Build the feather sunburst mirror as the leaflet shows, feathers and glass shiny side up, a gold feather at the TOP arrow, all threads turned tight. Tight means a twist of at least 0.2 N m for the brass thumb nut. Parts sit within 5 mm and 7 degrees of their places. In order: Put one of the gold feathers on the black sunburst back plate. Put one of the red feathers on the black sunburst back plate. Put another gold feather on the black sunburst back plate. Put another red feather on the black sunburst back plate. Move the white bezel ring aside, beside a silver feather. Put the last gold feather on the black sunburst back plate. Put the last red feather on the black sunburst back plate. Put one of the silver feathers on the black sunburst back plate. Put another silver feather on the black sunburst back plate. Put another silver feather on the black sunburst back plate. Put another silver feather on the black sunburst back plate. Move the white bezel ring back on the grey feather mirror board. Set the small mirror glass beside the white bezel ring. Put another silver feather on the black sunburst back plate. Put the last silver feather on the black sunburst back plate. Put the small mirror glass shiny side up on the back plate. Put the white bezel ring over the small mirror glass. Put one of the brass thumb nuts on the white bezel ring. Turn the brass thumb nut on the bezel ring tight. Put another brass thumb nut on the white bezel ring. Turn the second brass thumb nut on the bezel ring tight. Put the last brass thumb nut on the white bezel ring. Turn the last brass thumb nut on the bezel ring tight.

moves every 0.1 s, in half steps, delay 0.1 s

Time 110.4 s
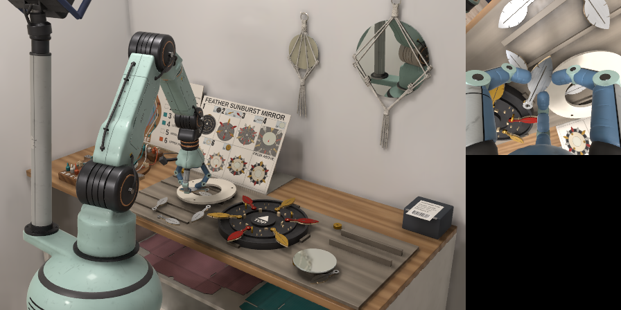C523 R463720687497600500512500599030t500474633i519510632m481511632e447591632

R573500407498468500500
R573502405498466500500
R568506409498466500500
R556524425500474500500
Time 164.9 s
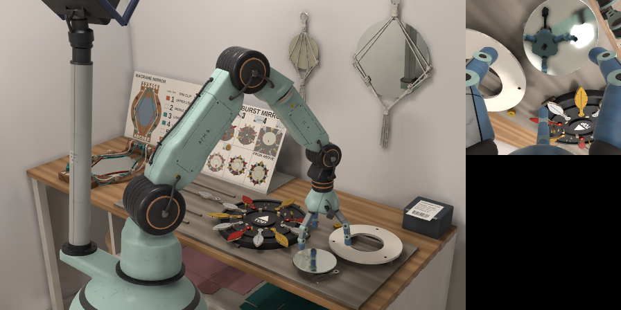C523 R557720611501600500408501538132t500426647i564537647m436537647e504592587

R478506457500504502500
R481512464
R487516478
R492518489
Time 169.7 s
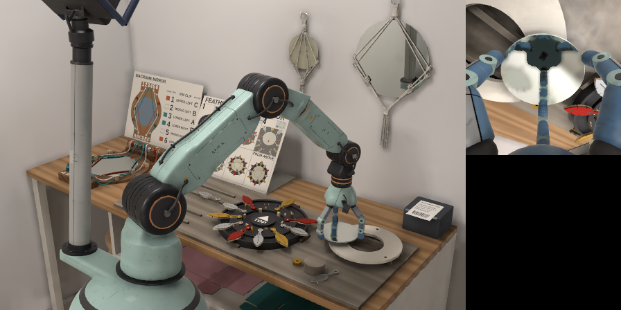C523 R575729638500600500412500548115t500433647i557532647m443532646e517613601

hold
R500504498502502500500
R499510496
R499512496
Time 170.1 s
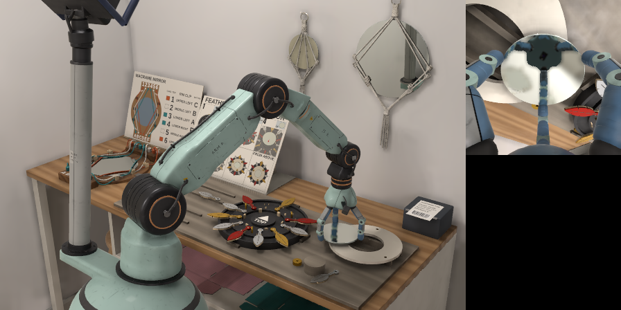C523 R575730638500600501413500549115t500433647i557532647m443532646e517613601

R500510500
R500506500
hold
hold
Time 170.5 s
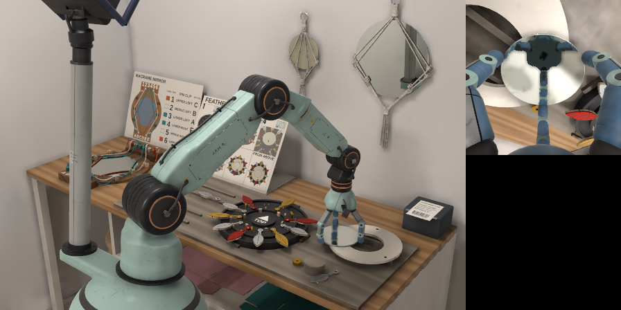C523 R575732638500600501413500549115t500433647i557532647m443532646e517614601

hold
Rt500503501i495498501m505498501
Rt500501500i500500501m500500501
Rt500498500i502501500m498501500
Rt500496500i503502500m497502500
Rt500494500i505503500m495503500
Rt500497500i504503500m496503500
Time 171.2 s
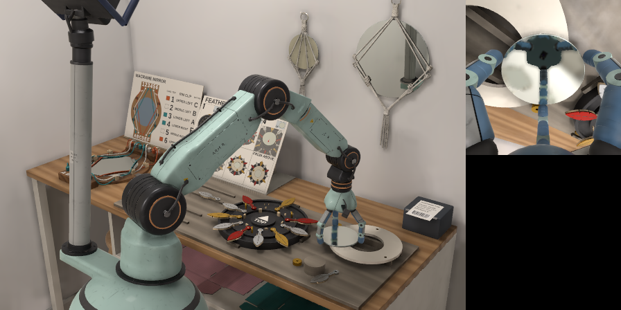C523 R575732638500600501413500549121t500430647i559533647m441533647e517614601

Ri502502500m498502500
hold
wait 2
R500484500
R500468500
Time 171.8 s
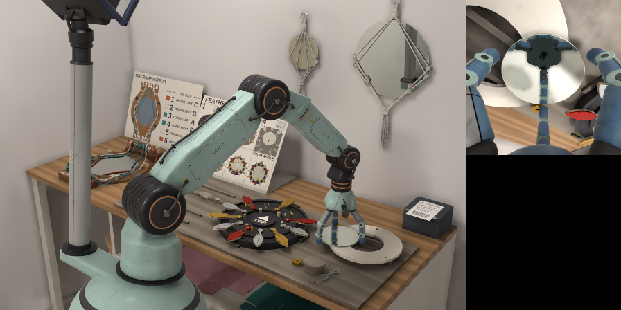C523 R575731638500600501413500549127t500428647i562536647m438536647e517613600

R498452500
R498446500
R500452500498500500500
R502466500
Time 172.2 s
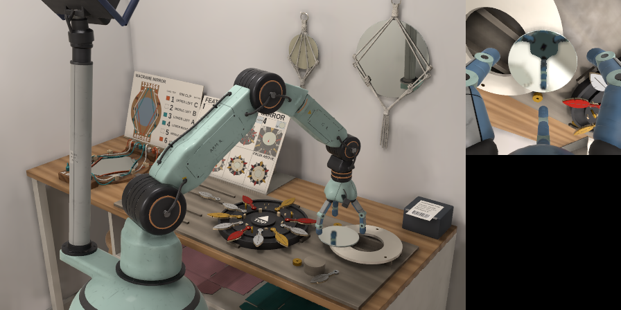C523 R574721638500600501413500549127t500428647i562536647m438536647e514608599

R500482500
hold
hold
hold
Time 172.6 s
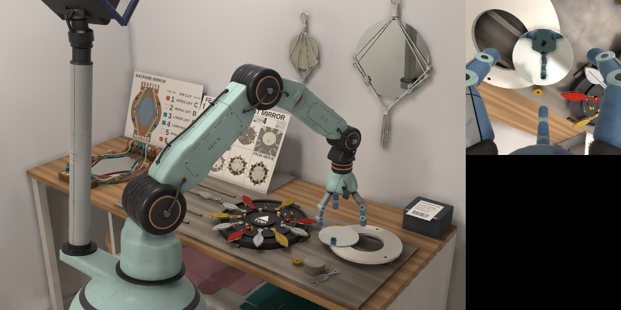C523 R574717637500600500413500549127t500428647i562536647m438536647e513607598

hold
Rt500497500i503501500m497502500
Rt500493500i506503500m494503500
Rt500491500i508505500m492504500
Rt500493500i506504500m494504500
Rm497502500
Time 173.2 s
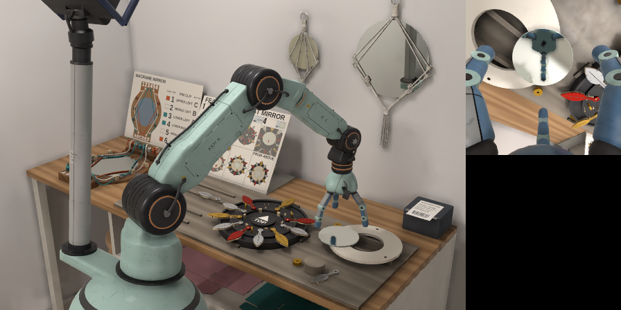C523 R574717637500600500413500549142t500419647i570541647m430540647e513607598

hold
hold
hold
R496500488500508500500t500512500i490494500m510494500
R491500477500514500500
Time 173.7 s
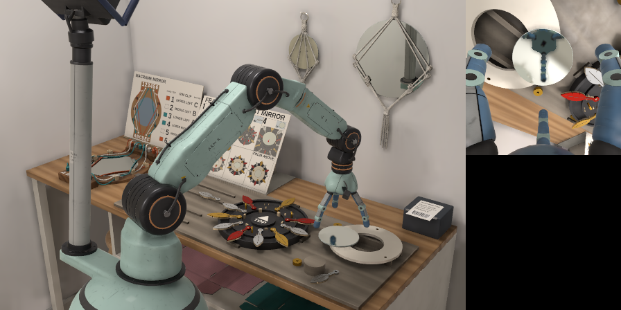C523 R574718636500600500414500551142t500420647i569540647m431540647e513606598

R486500470500518500500t500511499i491495499m509495499
R485502466500520500500t500507499i492495499m509495499
R482504462500524500500t500506500i491495500m510494500
R482502458500526500500t500505500i490494500m511494500
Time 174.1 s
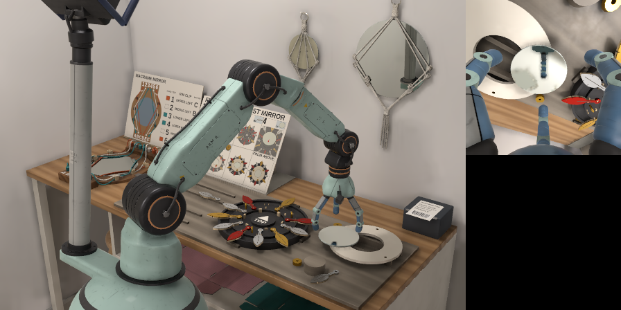C523 R571718629500600500423500564114t500434647i556532647m444532646e511602594

R480502456500526500500t500506500i489494500m511494500
R482502456500526500500t500507500i490494500m510494500
R482502458500526500500t500508500i490494500m511494500
R482502458500526500500t500508500i490494498m511494497
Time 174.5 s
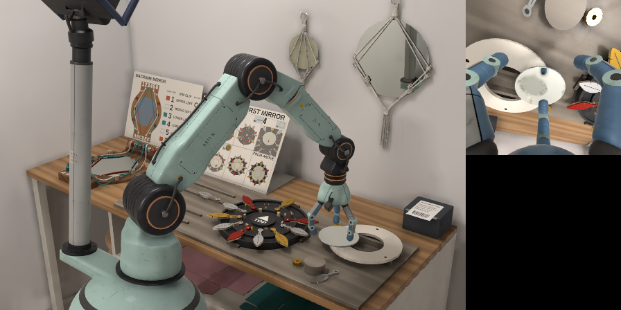C523 R567718619501600501437500578090t500442647i544526647m457525647e508597590

R480504456498526500500t500508500i490494494m510494493
R480502456498526502500t500509500i490494491m510494489
R480502456500526502500t500509500i488493488m510494489
R482502456500528500500t500512494i490494491m510494492
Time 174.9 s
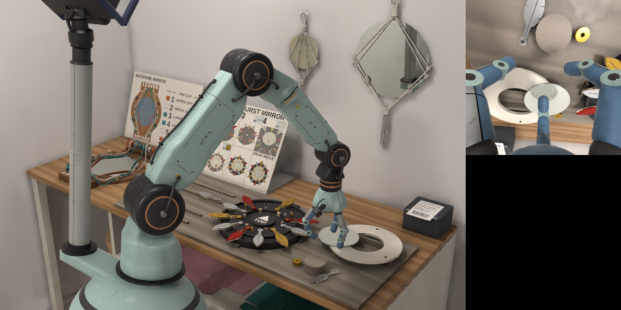C523 R562719610500600500454500589063t500452647i531518638m470517636e506594586

R482504456500528500500t500512490i490495494m510494496
R482504458500526500500t500512488i492495498m509495499
R482504460498526500500t500512491i489494500m511494500
R485504464498526500500t500509495i490494500m510494500
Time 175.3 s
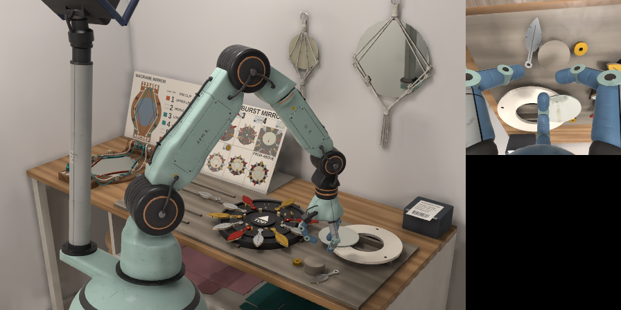C523 R558720600500600500474500597035t500468635i520511633m481511633e505591582

R486504472500526500500t500507498i490494500m507496500
R489508477500524500500t500505499i495497499m505497499
R488514475500520500500t500505500i496498500
R490522475500512500500t500507500m502499500
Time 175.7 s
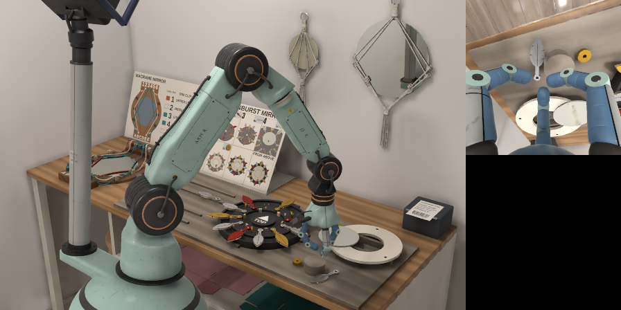C523 R556722594501600500492500600018t500476633i511506633m489507633e504590580

R491530477500506502500t500508500i499500500
R493536483t500503499i496498498m504498498
R497536490t500505500i499500500m501500500
R497534496t500505500
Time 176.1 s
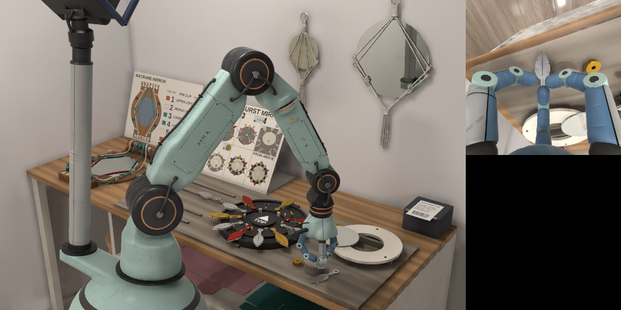C523 R554729591500600500494500600009t500482632i509505632m491505632e509593580

R498528498i501500501
R498522500t500501500i501500500m500499500
R498512500t500501499i497498498m503498498
Rt500502500i501500500m499500500
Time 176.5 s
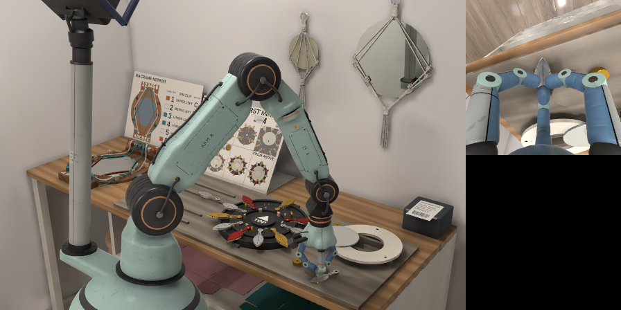C523 R554734590500600500494500600007t500486632i509505632m491505632e511596581

hold
Ri502501501m498501501
R502498500
R511488505500496498500
R519480507500486498500
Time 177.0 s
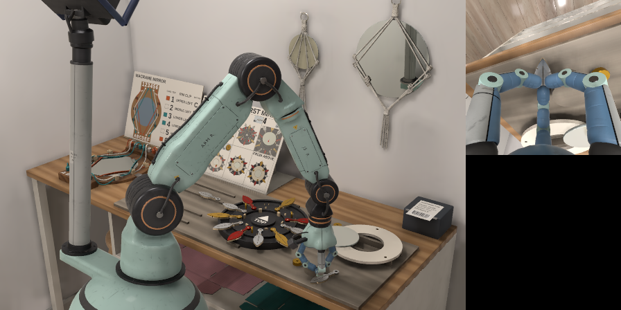C523 R555733591500600500493500600007t500488632i510505632m490506632e511595581

R520484509500466500500
R519492507500448502500
R522498509498438500500
R526500510498434500500
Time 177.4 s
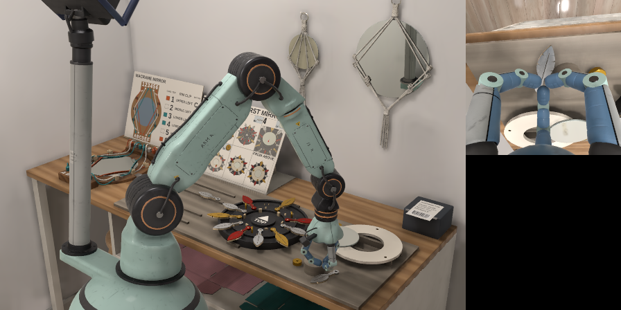C523 R559731593500600500459500591007t500488632i510506632m490506632e511596581

R526500512500434500500
R526500512500434500500
R522502509500438500500
R519504507500444500500
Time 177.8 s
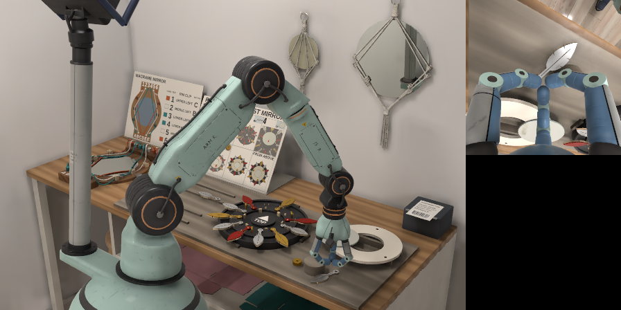C523 R565731595500600500420500560007t500488632i510506632m490506632e514598582

R519510507500462500500
R519518507500484500500
R513514504
R504504501500498498500
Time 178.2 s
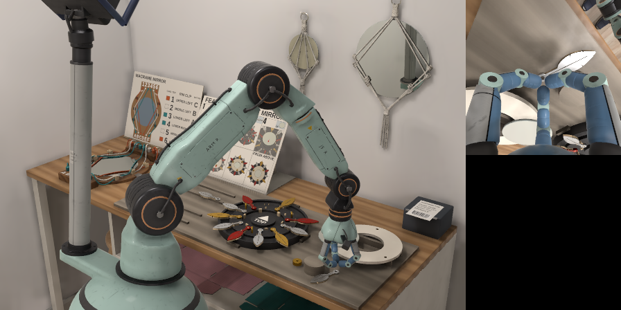C523 R568734597500600499411500545007t500488632i510506632m490506632e517602583

hold
R498500500
R500502500
R500510500502502500500
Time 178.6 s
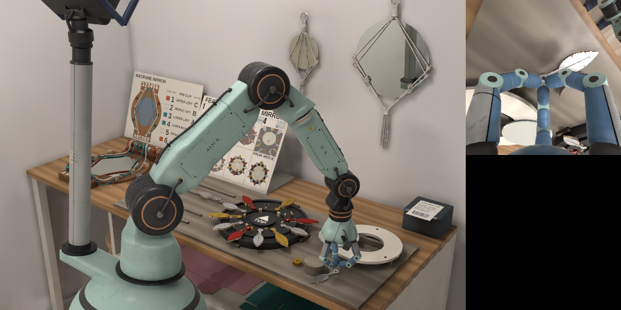C523 R568734597501600499410501544007t500488632i510506632m490506632e517602583

R498518500
R498522500500500502500
R500524502
R500524502
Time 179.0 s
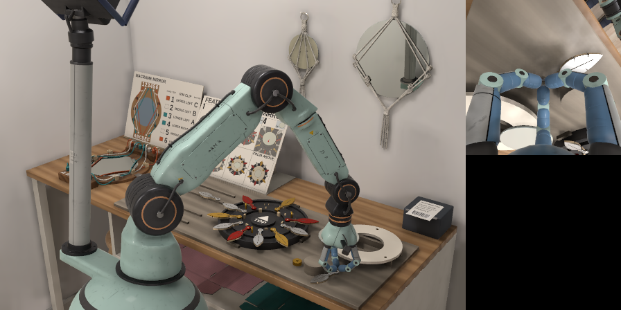C523 R568738597500600500410500544007t500488632i510506632m490506632e519605584

R500518500
R500508500
hold
hold
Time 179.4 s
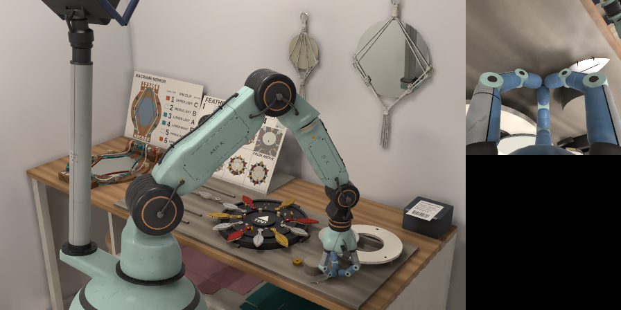C523 R568741597500600500410500545007t500488632i510506632m490506632e520606584

R500502500
R502504500
R508506497
R517504493
R525502490m498500502
R527502490
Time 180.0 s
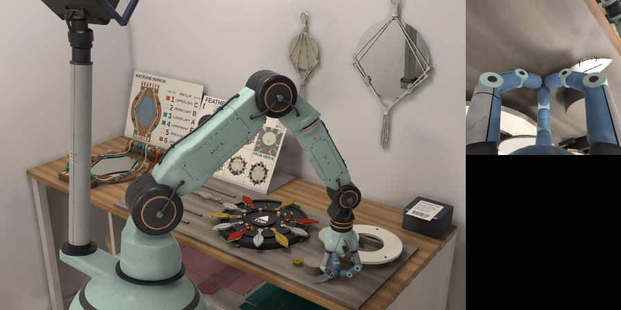C523 R571741596500600500410500545006t500488632i510506632m492506631e522608584

R521502493m498500503
R510502497m497500503
hold
hold
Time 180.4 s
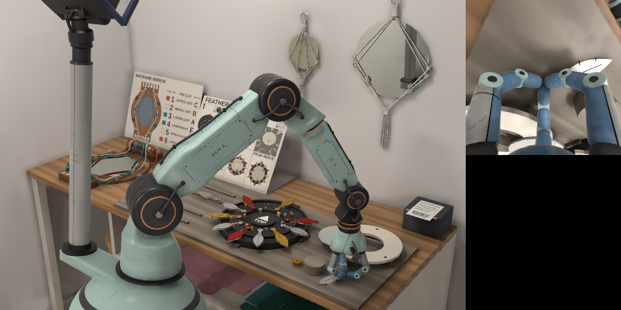C523 R574741595500600500410500544006t500488632i510506632m491505632e523609583

R500480500t500494500i505503500m491504503
R500458500t500482501i515509500m479511502
R500442498m484510500
R500434498t500488501m491506499
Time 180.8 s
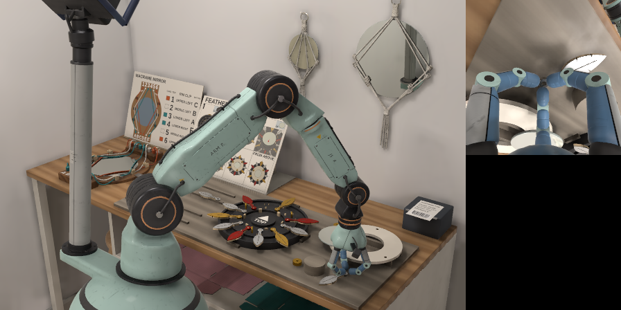C523 R574735595500600500410500545028t500478633i517510632m479511634e519604582

R500432498t500496500
R496436499500502500500t500499499
R488450498500516500500
R479466493500534500500
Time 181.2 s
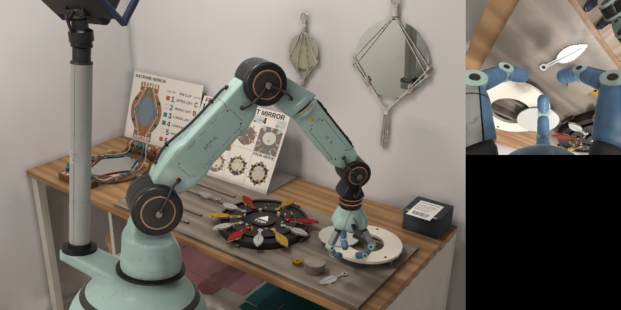C523 R573720594501600500412500547042t500470633i525514633m474515633e512596580

R470482490500550500500
R466494489500558502500
R466504489500562502500
R468518490500560500500
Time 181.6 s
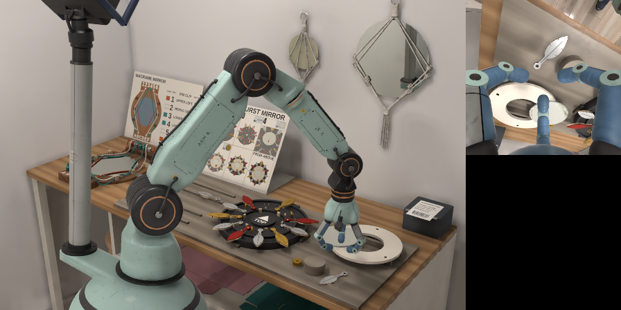C523 R567717592500600501436500577043t500470632i525514633m474515633e507591578

R477550493500538500500
R485576496500514500500
R493574497
R498552498
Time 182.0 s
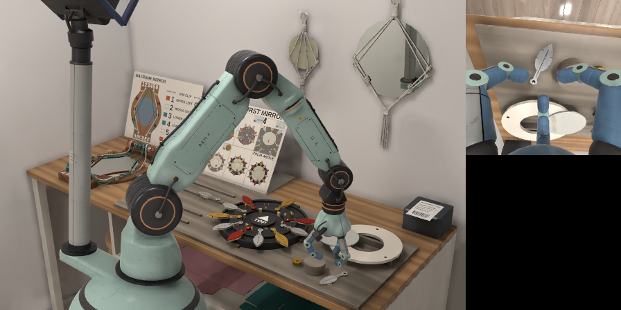C523 R562729591500600500456500590043t500470632i525514633m474515633e513597580

R500524500
R500508500
hold
hold
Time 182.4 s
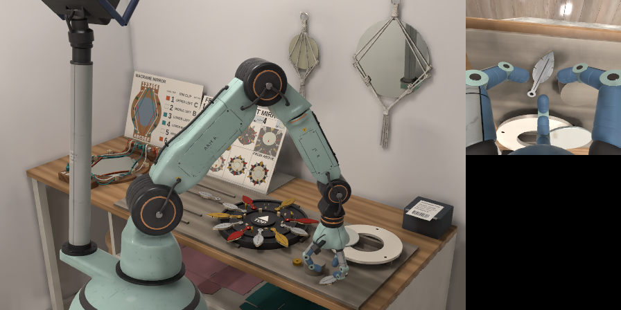C523 R562734591500600500456500590043t500470632i525514633m474515633e515599581

R500508500
R498516500498498502500
R498524500
R500526500500498500500
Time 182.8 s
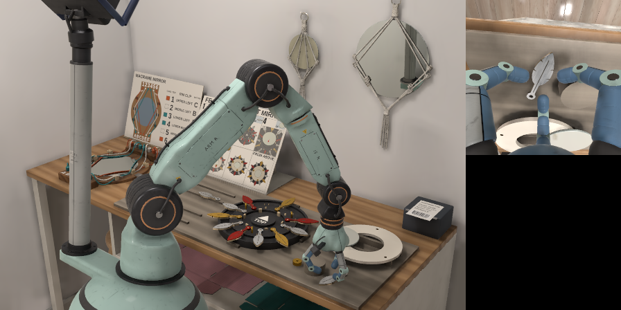C523 R562737591499600500455500590043t500470632i525514633m474515633e517601581

R500522500
R500516500
R500508500
hold
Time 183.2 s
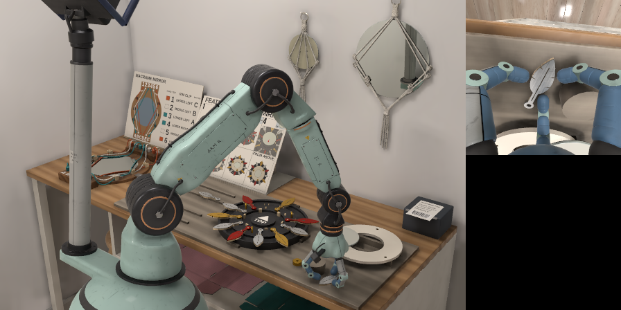C523 R562741590500600500455500589043t500470632i525514633m474515633e519603582

hold
Rt500506500i496497500m505497499
hold
Ri496498500
Rt500503500i496498500m505498500
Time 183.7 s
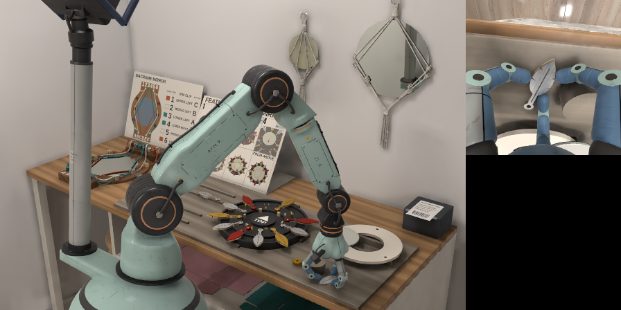C523 R562741590500600500455500589034t500476632i522512633m478513633e519603582

Rt500503500i496498500m504498500
Rt500498500i499499500m501500500
R500502500t500501498i496497497m503497497
Rt500503497i493496495m506495495
Rt500505497i492495495m507495495
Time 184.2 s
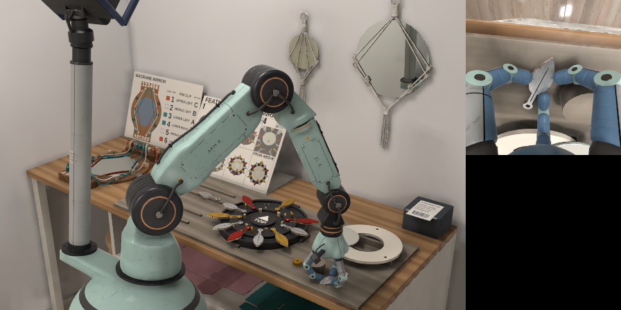C523 R562741590500600500455500589031t500475632i519512632m480512632e519603582

Ri494495496
hold
Rm505495497
Rm504494497
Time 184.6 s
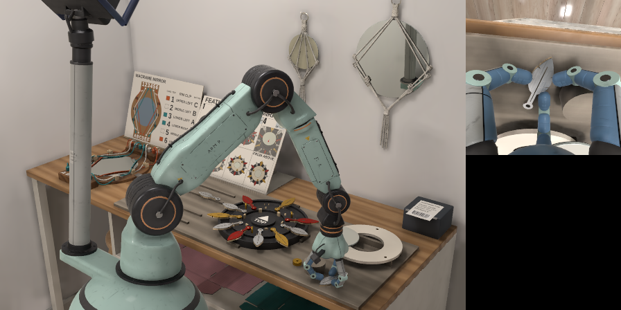C523 R562741590500600500455500589030t500475632i518512632m482512632e519603582

hold
R500500500
Ri497494497m504494497
R500498500
R500494500
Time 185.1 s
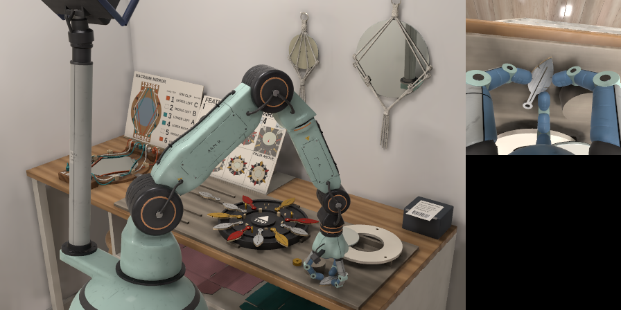C523 R562741590500600500455500589030t500474633i518511632m482511631e519603582

R500474500
R500450502m503494497
R498424512
R491410523500504500500
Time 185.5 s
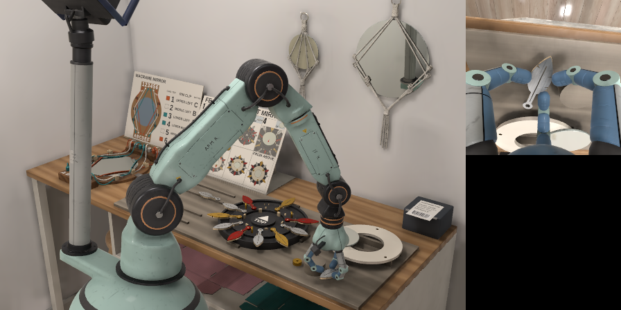C523 R562730592500600500455500589030t500474633i518511631m482511631e512596581

R486432540500522500500t500507496i498495498m502494497
R480464557500542502500
R475486580500558502500
R470496599500564500500
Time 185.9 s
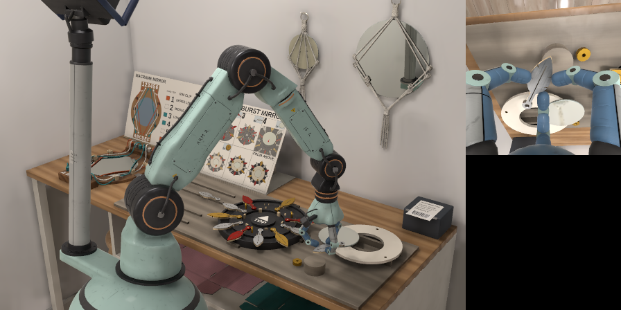C523 R557720604500600500482500598030t500473633i518510631m481510631e504591584

R465500608502566500500
R463502608502568500500
R465502608502568500500i499495498m502494498
R465502608502566502500
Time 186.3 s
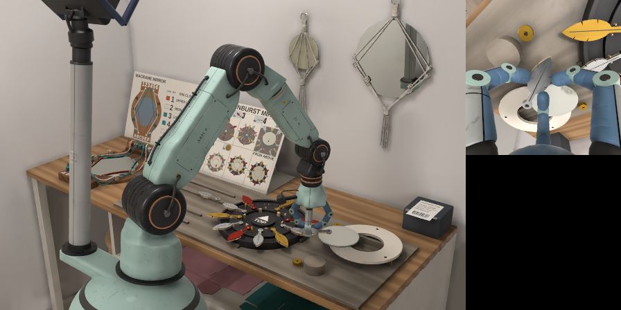C523 R549720628500600500532500595030t500473633i518510631m481510631e501593594

R465500608504566501500
R465500608504568499500
R465500608502568500500
R465502608502566502500
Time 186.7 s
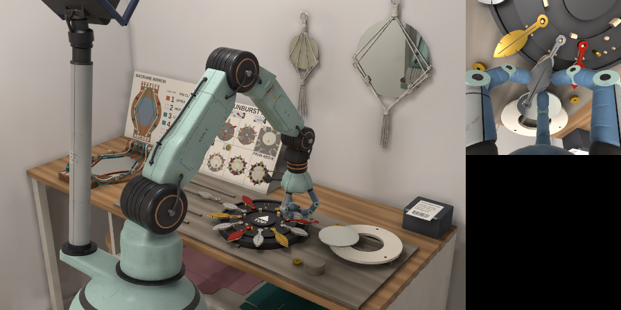C523 R541720652500600501574499567030t500473633i518510631m481510631e498598605

R465500608504566501500
R465500608504568501500
R465500606502566502500
R467502606502566502500
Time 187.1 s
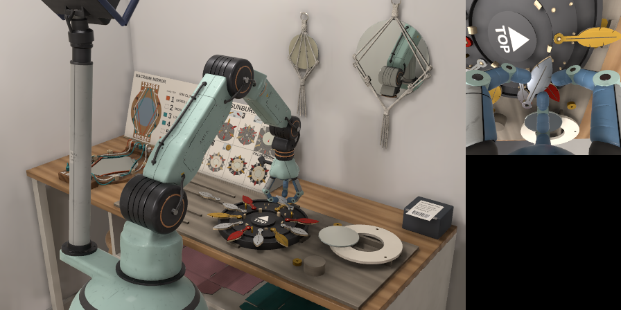C523 R533720676500600502597500523030t500473633i518510631m481510631e495606616

R469502595504568499500
R473506581504564499500
R478522568502546502500t500508495i499495499m502495498
R482540557502526502500
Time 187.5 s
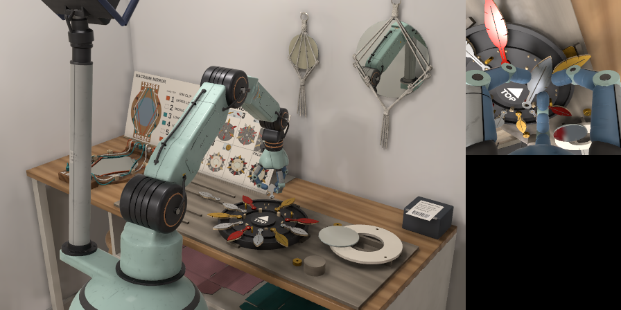C523 R527722694500600502598500478030t500473633i519510631m481510631e492617625

R489548538502512500500
R496546517
R500526502
hold
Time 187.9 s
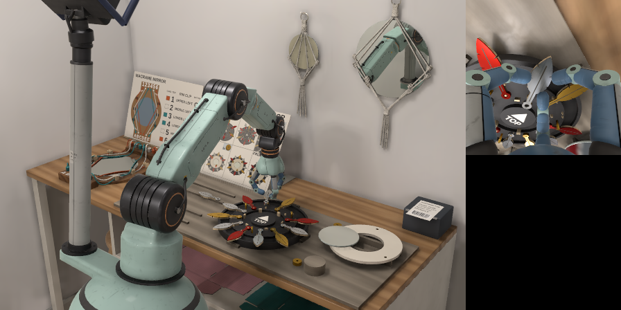C523 R525731700500600503596501473030t500474633i519510632m481510632e493625630

hold
R500500500
R500502500
R500506500504498499500
R498510500506498499500
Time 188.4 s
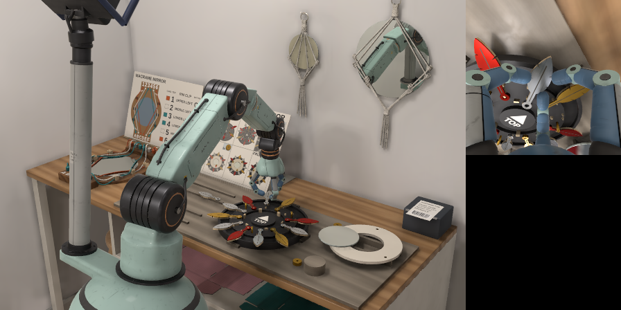C523 R525732700500600503596501473030t500474633i519510632m481510632e493624630

R498510500
R500510500
R500508500
R500506498
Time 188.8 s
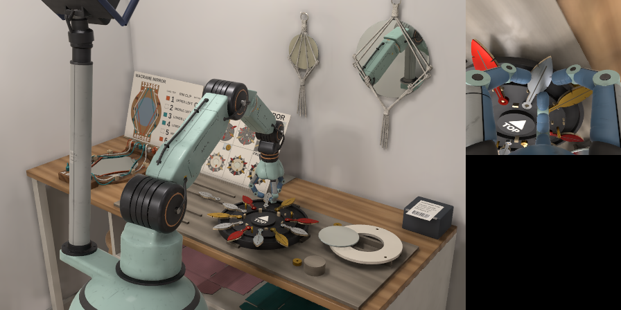C523 R525734700501600506596501474031t500474633i519510632m481510632e493624630

R500504498
R500504498
hold
hold
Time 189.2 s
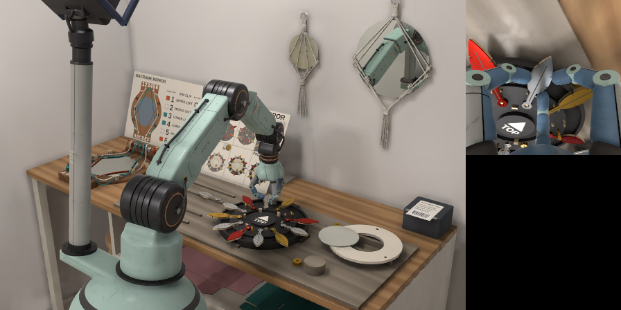C523 R525735699501600506596501474031t500474633i520510632m481510632e493625630

hold
Rt500504498i498498499m501497500
Rt500501500i499500500m501500500
Rt500498500i502501500m498501500
Rt500495500i504502500m496502500
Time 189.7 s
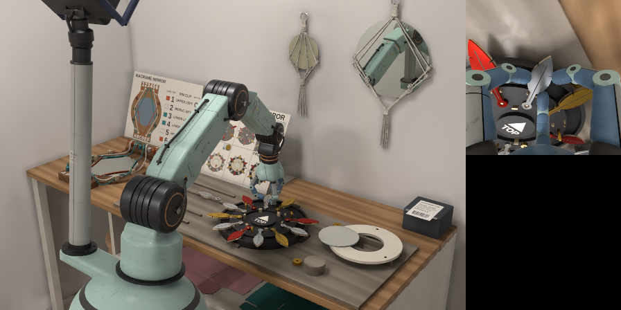C523 R525735699501600506596501474031t500474633i520510633m481510632e493625630

Rt500495500i505502500m495503500
R500500500t500498500i505503500m496503500
Rt500501500i503503500m497502500
hold
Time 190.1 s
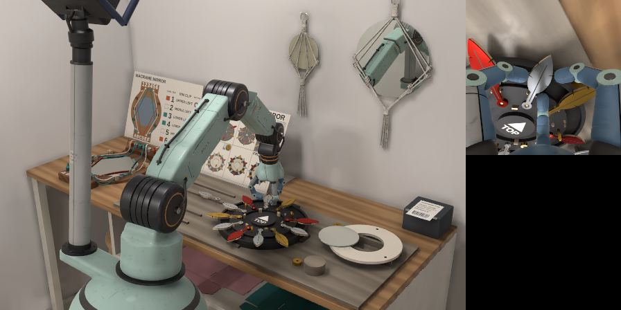C523 R525735699501600506596501474041t500469633i525512633m476513632e493625630

hold
hold
R500476498
R496452499500498500500
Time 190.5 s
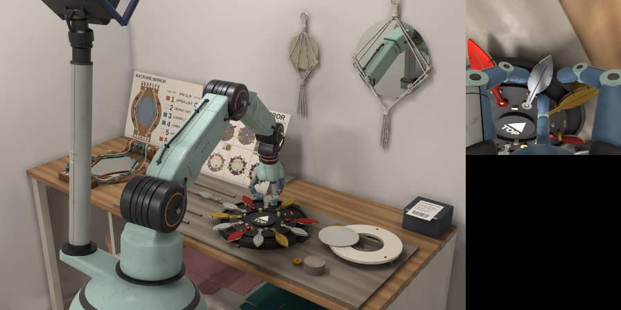C523 R525733699501600506596501474042t500471633i525514633m475514632e493623629

R478440503500492500500
R465442507500484498500
R471460508498464498500
R481484507498444498500
